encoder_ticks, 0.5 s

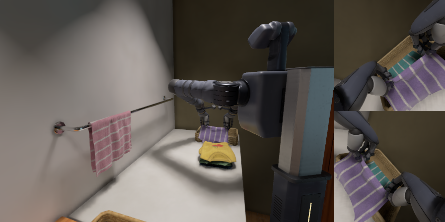R joints 95 19 -116 106 48 -71 111, 538 -31 125, 2 4 -100, 99 -15 2, 0, tips 17 46 122, 21 58 126, 4 55 124, -13 52 121, -27 54 110. L joints 97 33 -121 89 83 -27 27, 612 99 125, -3 -5 -100, -80 60 -1, 0, tips 17 -44 122, 21 -59 126, 3 -58 125, -13 -53 122, -28 -54 110. Torso joints 708. Base. Camera -641 583 492, 98 -13 -18, -14 -99 -3
3130,2270,729,3252,2589,1235,3310,0,17,46,122,21,58,126,4,55,124,-13,52,121,-27,54,110,3155,2425,673,3055,2991,1740,2355,0,17,-44,122,21,-59,126,3,-58,125,-13,-53,122,-28,-54,110,708,0,0,2048

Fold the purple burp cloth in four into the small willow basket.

3097,2288,716,3173,2567,1301,3259,0,18,58,116,20,46,121,4,54,123,-13,52,121,-27,54,110,3088,2352,711,2915,3071,1741,2247,0,17,-57,117,20,-46,121,4,-55,123,-13,-53,122,-28,-55,110,708,0,0,2048
